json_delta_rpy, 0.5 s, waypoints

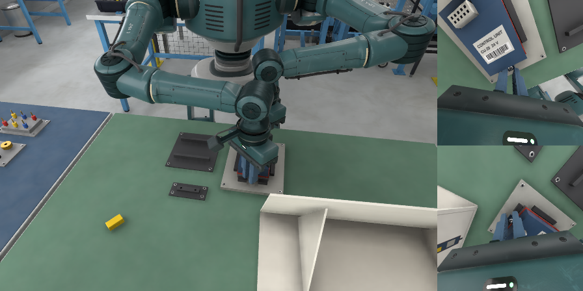R 478 -9 892, 1 0 -100, -84 -54 -1, 12. L 347 38 893, -1 0 -100, -85 -53 0, 12. Base. Camera 910 -93 1400, -73 2 -68, 6 100 -3

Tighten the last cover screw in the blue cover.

{"right": {"position": {"x": 4.4, "y": 5.7, "z": 0.0}, "rotation": {"roll": -0.2, "pitch": 0.0, "yaw": 54.5}, "grip": 0.12}, "left": {"position": {"x": -4.4, "y": -5.7, "z": 0.0}, "rotation": {"roll": 0.0, "pitch": 0.0, "yaw": 54.4}, "grip": 0.12}, "base": {"forward": -0.4, "left": -0.3, "turn_left": 0.0}}
